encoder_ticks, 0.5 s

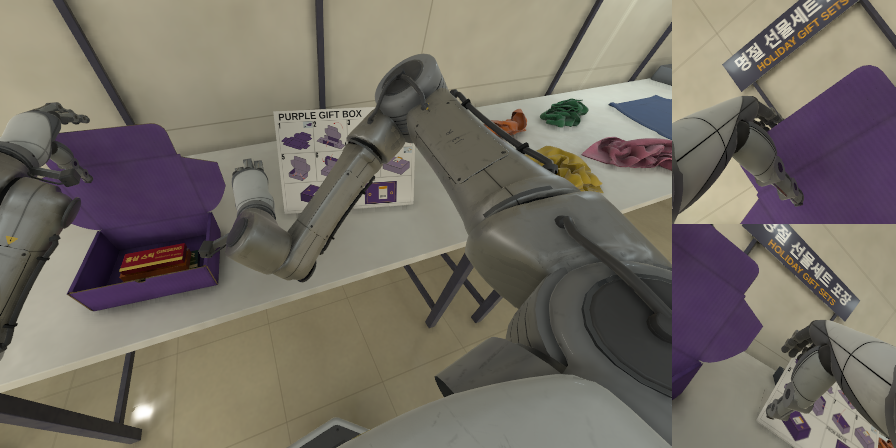R joints 89 40 -112 128 8 -109 131, 631 -81 993, 65 -14 -74, 73 -16 67, 86, tips 10 0 134, 25 102 136, 7 102 135, -12 102 131. L joints 43 34 -23 104 11 -53 37, 806 199 1099, 68 -15 -72, -70 15 -70, 104, tips 9 11 133, 25 -113 135, 6 -113 136, -12 -113 132. Torso joints 686. Base. Head -27 46. Camera 128 -37 1386, 61 -32 -72, -46 -89 0
3066,2505,774,3503,2134,803,3541,86,10,0,134,25,102,136,7,102,135,-12,102,131,2540,2437,1783,3231,2173,1442,2474,104,9,11,133,25,-113,135,6,-113,136,-12,-113,132,686,0,0,2048,1736,2570

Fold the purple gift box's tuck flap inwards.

3066,2506,774,3502,2134,804,3541,86,10,-1,134,24,102,136,7,102,135,-12,102,131,2494,2404,1791,3211,2107,1518,2476,104,8,11,133,25,-112,135,7,-113,135,-12,-113,132,686,0,0,2048,1737,2570
